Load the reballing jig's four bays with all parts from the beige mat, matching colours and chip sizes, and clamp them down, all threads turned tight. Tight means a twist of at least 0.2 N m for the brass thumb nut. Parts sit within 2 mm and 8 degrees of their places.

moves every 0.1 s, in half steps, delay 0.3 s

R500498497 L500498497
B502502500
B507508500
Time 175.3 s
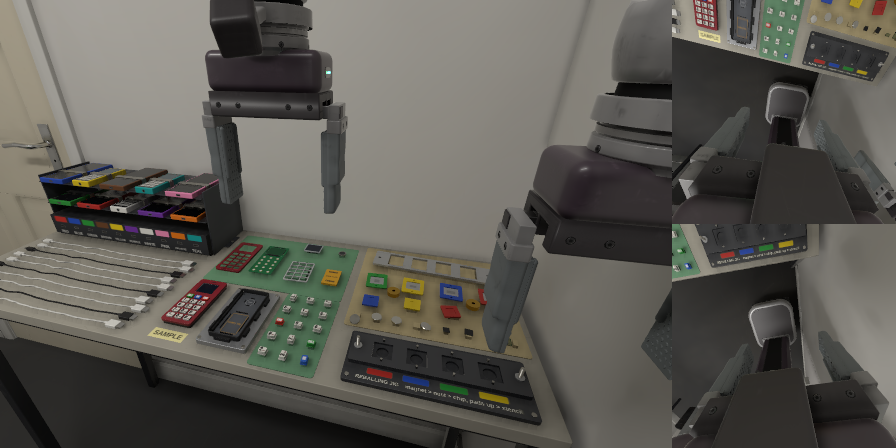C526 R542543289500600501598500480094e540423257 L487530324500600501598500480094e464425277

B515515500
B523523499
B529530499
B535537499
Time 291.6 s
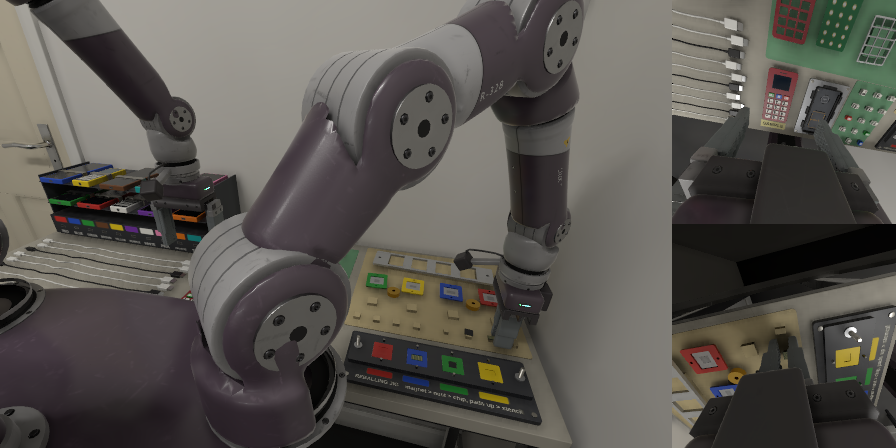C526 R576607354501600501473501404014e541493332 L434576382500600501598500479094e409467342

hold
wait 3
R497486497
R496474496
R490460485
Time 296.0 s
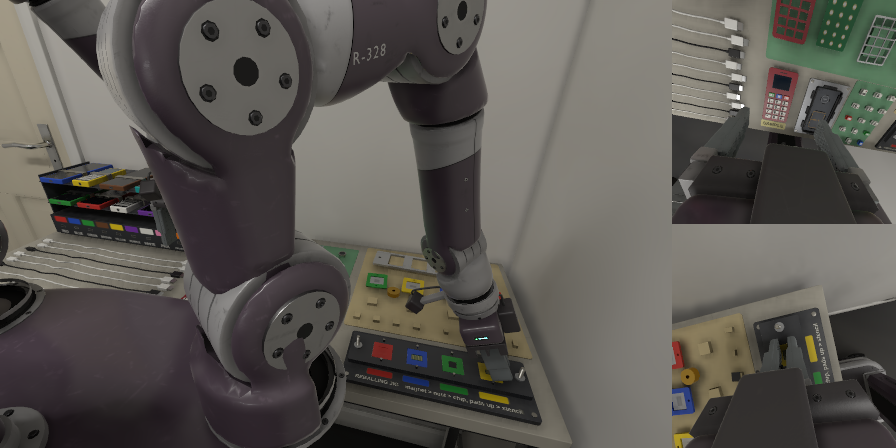C526 R566603335544589491471505404012e515490320 L434576382500600501598500479094e409466342

R499488499
R499478499500498503500
R497470503502492513500
R497470509503482520509
R498478511502474521500
R496490513499470521500
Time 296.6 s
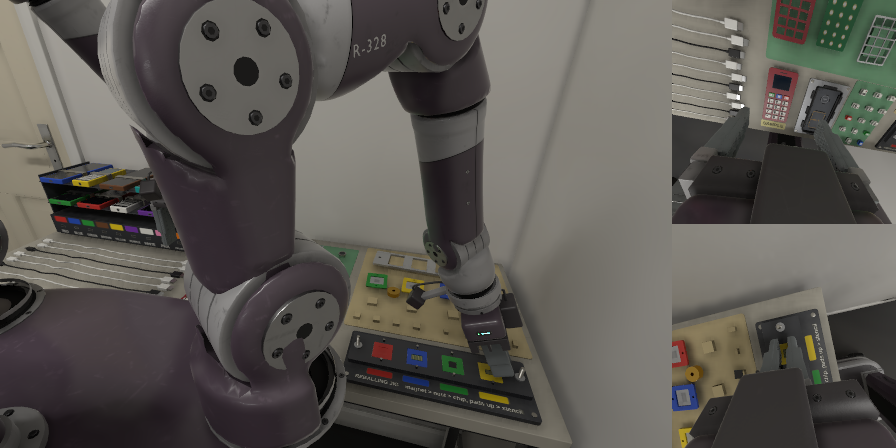C526 R566601335543590492473505404012e514488320 L433576382500600501598500479094e409466342

R495496514501466523500
R496496516499466521500
R499496516498466517500
R499498516498466514500
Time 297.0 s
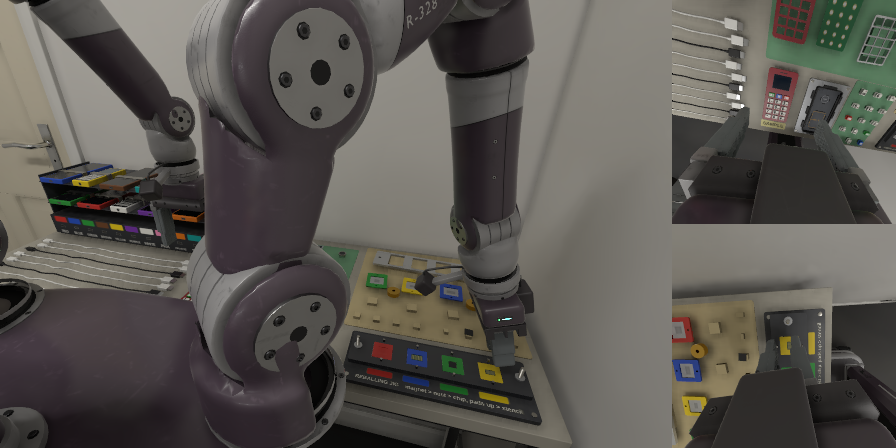C526 R565597337529596499491502400021e522480321 L433576382500600501598500479094e409466342

R496498516498466514500
R495496517498464514500
R494496524495450517500
R493496534492430517500
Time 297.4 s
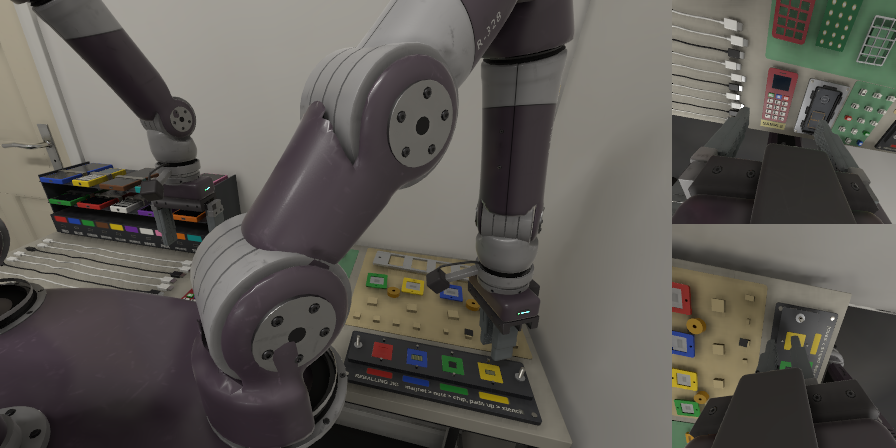C526 R565597340516599503515501401021e531476325 L434576382500600501598500479094e409466342

R490496540492418514500
R490498537496416507500
R491500533500424503500
R491502527500434500500
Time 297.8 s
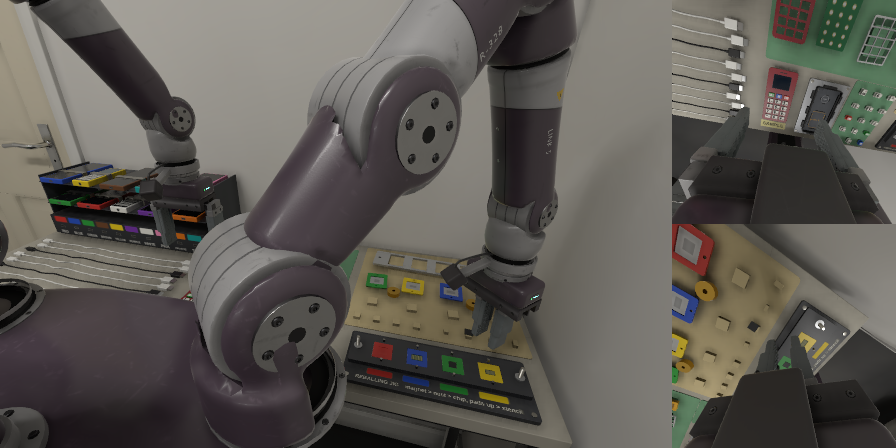C526 R564597346503600501554499416021e532478327 L434576382500600501598500479094e409466342

R494510521500450500500
R495524514500468500500
R496530507501482499500
R497528500
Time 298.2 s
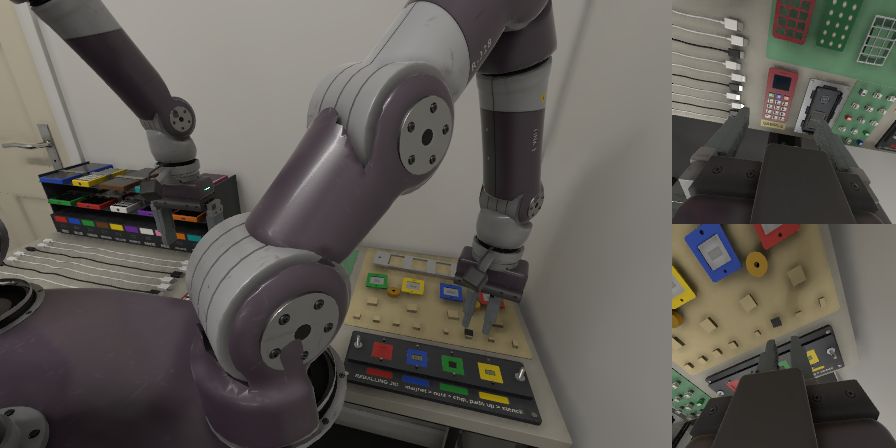C526 R562597353501600500589500454021e532480331 L434576382500600501598500479094e409466342

R497518497
hold
hold
hold
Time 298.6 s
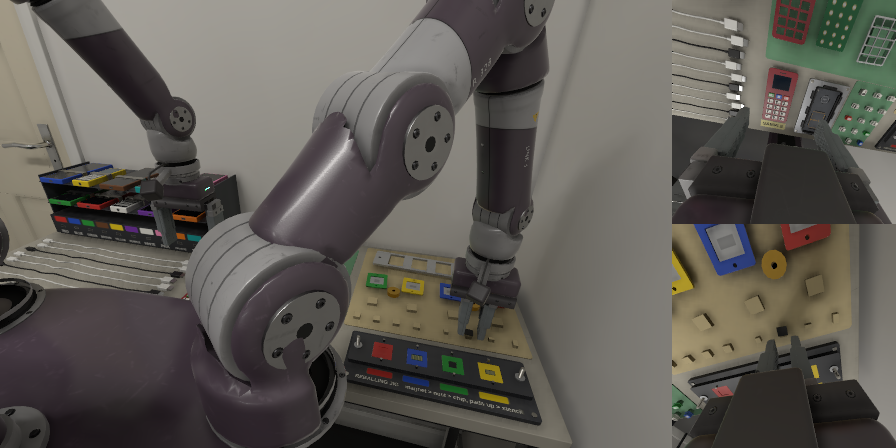C526 R562604355501600500594499465021e535484335 L434576382500600501598500479094e409466342

hold
R499498499
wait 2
R499500499
R499504499
R499508499
R499510499
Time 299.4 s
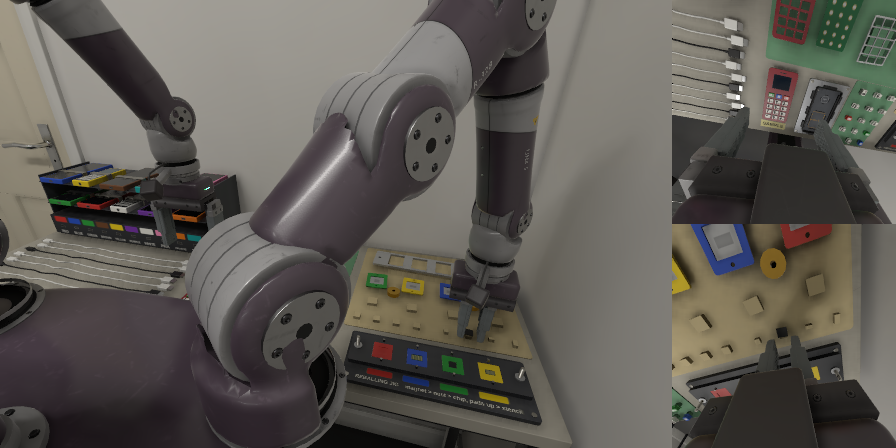C526 R562604355501600501593499465021e535485335 L434576382500600501598500479094e409466342

R497508500
R497506500
hold
hold
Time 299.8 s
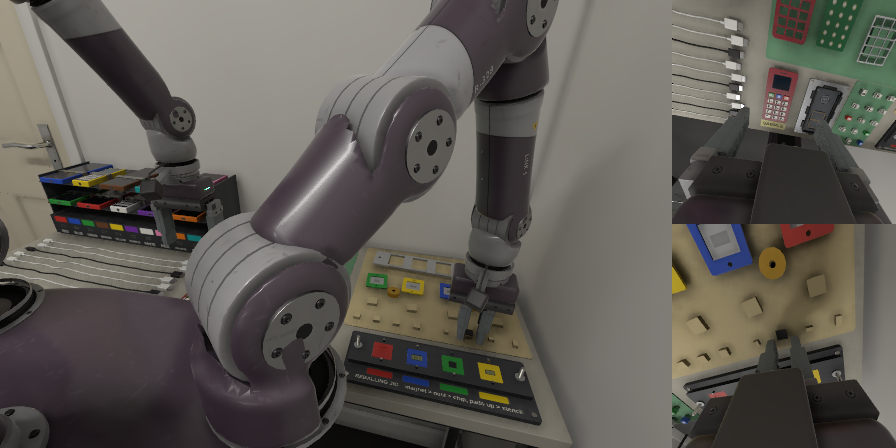C526 R562606355501600501593499464021e536487336 L434576382500600501598500479094e409466342

hold
R499498499500500500492
hold
hold
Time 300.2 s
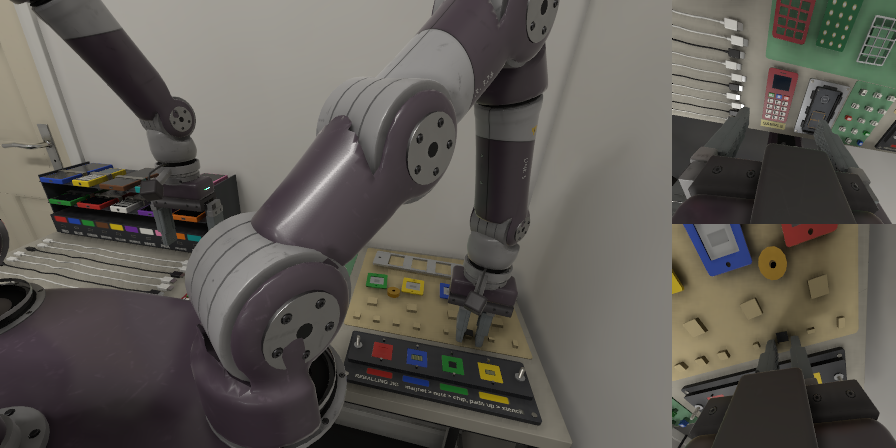C526 R562607355501600501593499464021e537487336 L434576382500600501598500479094e409466342

hold
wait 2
R497486497
R494474497
R477462492500498500500
